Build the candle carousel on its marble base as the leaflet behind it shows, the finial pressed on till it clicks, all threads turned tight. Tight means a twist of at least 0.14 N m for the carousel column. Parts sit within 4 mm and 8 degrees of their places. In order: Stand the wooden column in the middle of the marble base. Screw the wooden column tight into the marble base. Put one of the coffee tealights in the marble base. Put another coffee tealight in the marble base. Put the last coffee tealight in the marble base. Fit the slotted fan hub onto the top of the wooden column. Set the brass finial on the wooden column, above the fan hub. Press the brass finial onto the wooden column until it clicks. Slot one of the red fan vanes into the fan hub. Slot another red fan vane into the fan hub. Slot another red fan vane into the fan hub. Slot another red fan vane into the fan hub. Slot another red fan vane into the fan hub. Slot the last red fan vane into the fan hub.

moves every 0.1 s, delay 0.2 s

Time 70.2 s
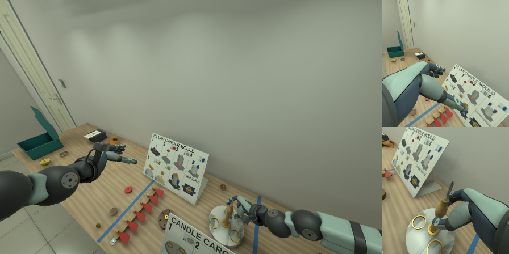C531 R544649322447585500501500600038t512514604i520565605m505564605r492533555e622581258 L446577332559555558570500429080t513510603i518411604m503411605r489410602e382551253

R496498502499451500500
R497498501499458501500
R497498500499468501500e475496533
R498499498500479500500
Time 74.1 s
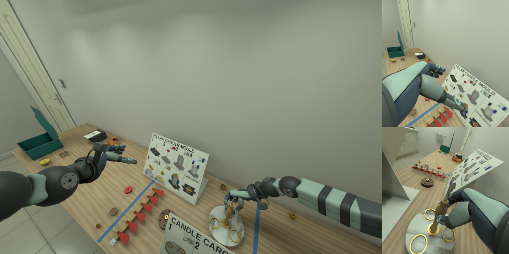C531 R544649323463585462428500570018t511523604i522553605m507554605r492534549e614577271 L446577332559555558570500429080t513510603i518411604m503411605r489410602e382551252

R501499498500507500500
R501499498500507500500t506526490i496485494r500501499
R501499499500508500500
R501499498500508500500
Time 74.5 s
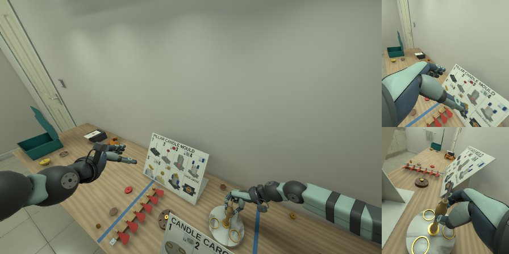C531 R544649322460585466436500576018t511523604i522553606m506555605r492535548e616578268 L446577332559555558570500429080t513510603i518411604m503411605r489410602e382551252

R501499498501507500500
R501500499501507501500t508525490r499501499
R501500499500507501500
R501499498500508500500
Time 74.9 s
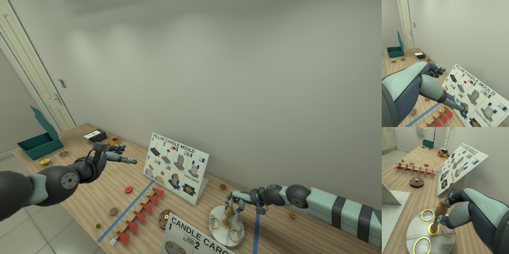C531 R544649322456585471445500583018t510523604i521553606m506555605r492535547e618578265 L446577332559555558570500429080t513510603i518411604m503411605r489410602e382551252

R501499498500508500500
R501499499500508500500
R501499499500508500500
R501499498500508500500
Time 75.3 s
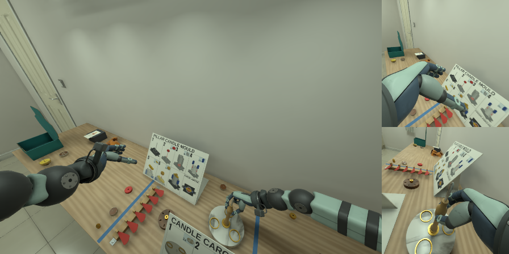C531 R544649322453585475454500589018t511523604i521553606m506555605r491536547e619579262 L446577332559555558570500429080t513510603i518411604m503411605r489410602e382551252

R501500498500508500500
R501500498500508500500t510525490
R501499498500508500500
R501500498501507500500
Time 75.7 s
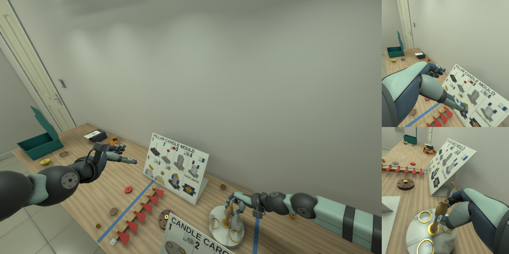C531 R544649322451585480463500593018t510523603i521553606m506555606r491536547e620579261 L446577332559555558570500429080t513510603i518411604m503411605r489410602e382551252

R501500499501507501500
R501499498500508501500
R501499498500508500500
R501499498500508500500
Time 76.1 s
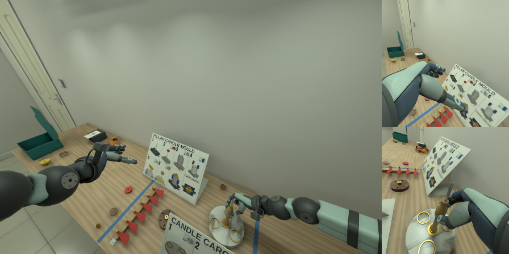C531 R544649322449585485471500596018t511523603i521554606m506555605r491536547e621580259 L446577332559555558570500429080t513510603i518411604m503411605r489410602e382551252

R501499498500508500500
R501499499500507500500t511525490i496483493m498484492
R501500499500505500500
R502500499500504500500
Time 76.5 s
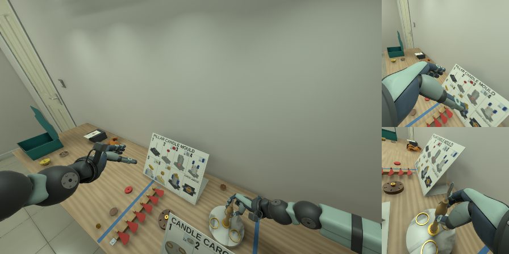C531 R544649322448585490481500598018t511523603i521554606m506555606r491536547e622580258 L446577332559555558570500429080t513510603i518411604m503411605r489410602e383551252

hold
hold
Rt509521493i498487496m501487495
Rt504508498i499495498m501495498
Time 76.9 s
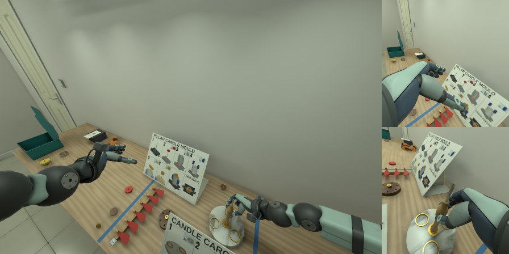C531 R544649322448585492486500599018t511523604i520553605m503555605r491536547e622580258 L446577332559555558570500429080t513510603i518411604m503411605r489410602e383551252

Rt500499500i500501500m499500500
Rm499500500
Rm499501500
Rt499500500i499500500
R500499499t499498500i499502500m500503500
Rt500494500i499507499m500506500r500499502
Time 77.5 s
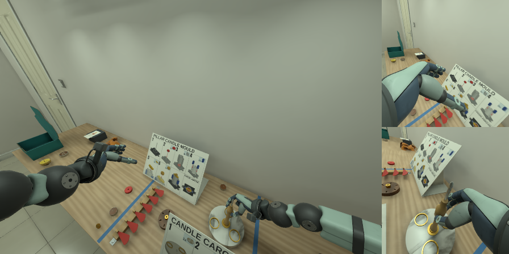C531 R544649322448585493487500599023t512521604i520556606m503556606r491536547e622580258 L446577332559555558570500429080t513510603i518411604m503411605r489410602e382551252

Rt501492500i500510499m501508500r500499504
Rt501494501i500508500m502506500r500500505
Rt501497501i501503500r501499505
Rr501499504
Rr501499503
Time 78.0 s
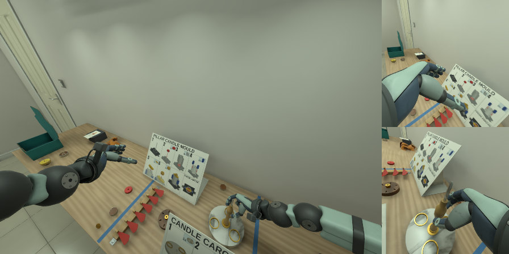C531 R544649322448585493487500599038t512514604i519566605m504564606r491535551e621580258 L446577332559555558570500429080t513510603i518411604m503411605r489410602e382551252

Rr500499502
hold
Rr500500501
Rr500500501
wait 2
Li499500500m500507500r500502500
Li497500500m500525495r500521501
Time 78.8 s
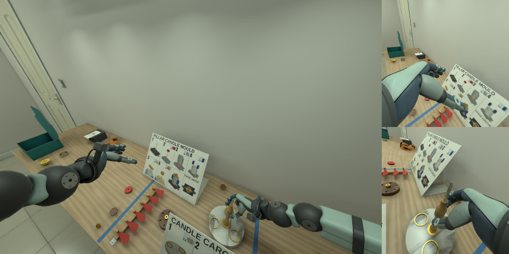C531 R544649322448585493487500599038t512513605i520565605m505564606r492534556e622580258 L446577332559555558570500429080t513510603i518411604m503411605r489410602e382551252

Li496500500m501545478r501546487
Li496500500m502544461r502551465
Lm501527463r502535454
Lm500509478
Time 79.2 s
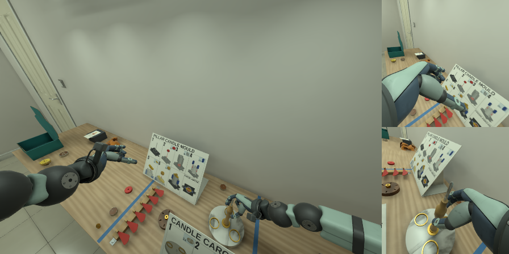C531 R544649322448585493487500599038t512513605i520565605m505564606r492534556e622580258 L446577332559555558570500429065t513510603i514411604m504454586r490454590e382551252

Lm501502494
Lm500501497
R501498499 L498502499500501501500t500498501i500502501r500500498
R504491499 L491512501498506505500t500495501i500506501e489527501
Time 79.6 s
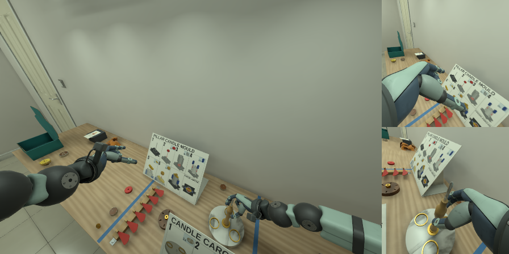C531 R544649322448585493487500599038t512513605i520565605m505564606r492534556e622580258 L446577332559555558570500429060t513511603i513412604m505463564r492467557e382551252

R508482500 L483524503496512509500t500492501i500509501e483549499
R512472503500502500500e505493487 L476534505496517516500t500489501i500505500e483559495
R515464508500505500500 L472539505497520521500i500504500
R516458518500509500500 L472542505499522526500t500496501i500507501
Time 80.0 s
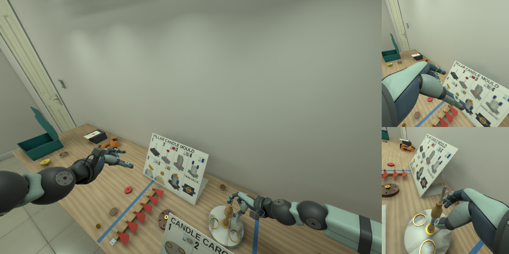C531 R546645323447585493487500599038t512513605i520565605m505564606r492534556e622579256 L441584333560563549562503421051t513506604i513420606m505464562r492467555e378561252

R514454528500513500500 L475542505502523528500t500480500i501526499m500500498r500499498
R508453535500516500500 L476543505504524528500t500503499i499500500m500500501r500499500
R501454538500517500500 L475544505505524527500t500503498i500493499m500500501r500500501
R492457539500517500500 L474545504506525526500t500507499i500492500m500500501r500500501
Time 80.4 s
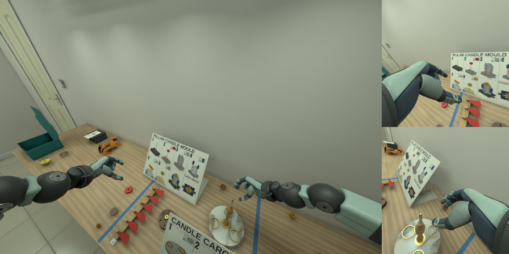C531 R553625334447585502505500600038t512513605i520565605m505564606r492534556e622571256 L429605336544585530525521405027t513490606i513437606m505464561r492466554e374584245

R486460538501517500500 L474546502506526526500t500501499i500497499
R483467534501515500500e471478534 L474548501505527525500t500501500i500498500
R483474529501512500500 L474548500504528524500
R487483522500508500500 L475548500503529524500
